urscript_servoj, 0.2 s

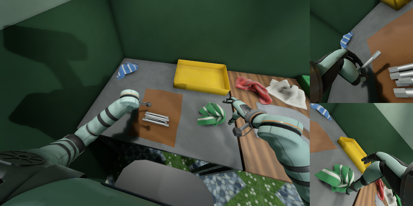R joints 13 44 -13 134 49 -84 54, 449 -221 942, 29 7 -96, 93 23 29, 81, tips 13 -10 103, 18 89 104, 3 90 105. L joints 21 31 -26 118 42 -118 100, 455 225 841, 0 0 -100, -91 -41 0, 3, tips 15 -27 90, 16 -48 92, 5 -37 54. Torso joints 264. Base. Head 14 49. Camera 120 19 1382, 56 16 -81, 25 -97 -3
servoj([0.2337, 0.7700, -0.2214, 2.3349, 0.8621, -1.4590, 0.9428]) # right
rq_move(0) # right
set_thumb([0.013, -0.010, 0.103]) # right
set_index([0.018, 0.089, 0.104]) # right
set_middle([0.003, 0.090, 0.105]) # right
servoj([0.3622, 0.5401, -0.4529, 2.0521, 0.7415, -2.0542, 1.7368]) # left
rq_move(246) # left
set_thumb([0.015, -0.027, 0.090]) # left
set_index([0.016, -0.048, 0.092]) # left
set_middle([0.005, -0.037, 0.054]) # left
set_torso([0.264])
set_base([0.000, 0.000, 0.0000])
set_head([0.2497, 0.8484])

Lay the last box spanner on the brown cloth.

servoj([0.2334, 0.7700, -0.2216, 2.3344, 0.8617, -1.4581, 0.9423]) # right
servoj([0.3861, 0.5449, -0.5282, 2.0654, 0.7379, -2.0022, 1.6844]) # left
rq_move(254) # left
set_thumb([0.015, -0.031, 0.089]) # left
set_index([0.016, -0.045, 0.090]) # left
set_middle([0.005, -0.038, 0.054]) # left
set_base([0.000, 0.000, 0.0002])
set_head([0.2478, 0.8480])
